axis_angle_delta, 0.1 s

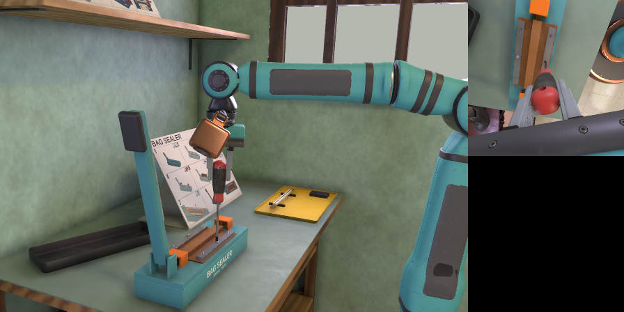R 467 234 1043, 1 0 -100, -77 -64 0, 31. Camera -184 1004 1305, 61 -77 -21, -78 -63 3

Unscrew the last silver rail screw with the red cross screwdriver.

position: 0.1 0.0 -0.2; rotation: 0.00 0.02 1.00 33.0; gripper: 2.2
